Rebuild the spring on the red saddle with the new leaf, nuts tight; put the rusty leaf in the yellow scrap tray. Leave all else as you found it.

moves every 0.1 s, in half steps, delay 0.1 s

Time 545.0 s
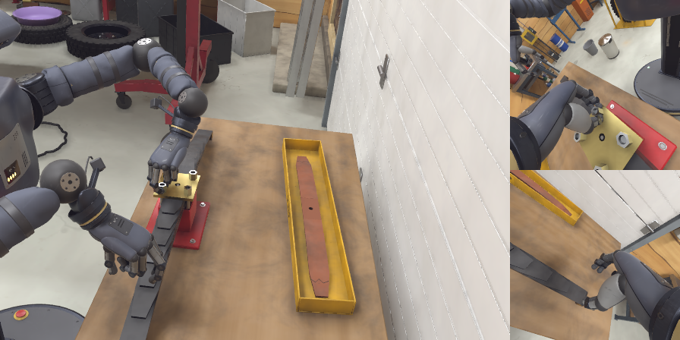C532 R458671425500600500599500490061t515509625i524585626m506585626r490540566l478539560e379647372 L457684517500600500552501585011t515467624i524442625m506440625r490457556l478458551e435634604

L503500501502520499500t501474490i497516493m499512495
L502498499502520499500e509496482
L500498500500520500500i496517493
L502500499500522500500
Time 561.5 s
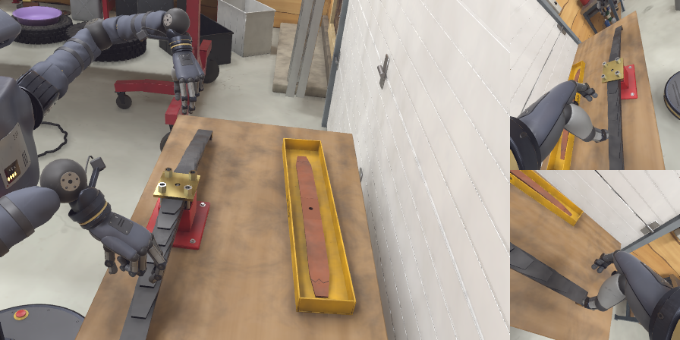C532 R458671425500600500599500490061t515509625i524585626m506585626r490540566l478539560e379647372 L462655578500600499455501589072t515497625i523410626m506409626r490460566l478461559e390633640

hold
hold
hold
hold
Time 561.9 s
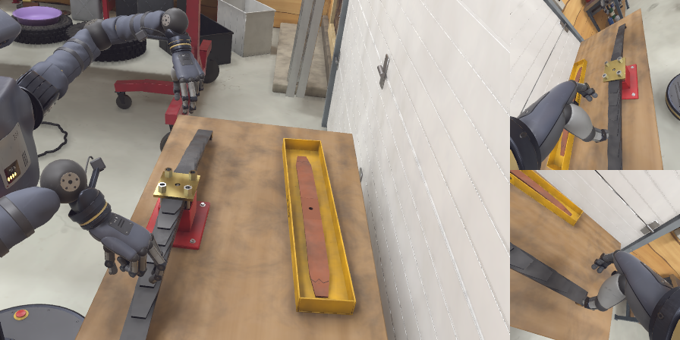C532 R458671425500600500599500490061t515509625i524585626m506585626r490540566l478539560e379647372 L462655578500600499455501589072t515497625i523410626m506409626r490460566l478461559e390633640

hold
hold
hold
hold
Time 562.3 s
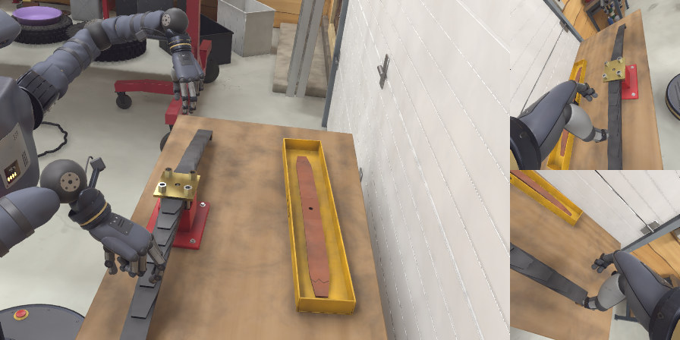C532 R458671425500600500599500490061t515509625i524585626m506585626r490540566l478539560e379647372 L462655578500600499455501589072t515497625i523410626m506409626r490460566l478461559e390633640

done
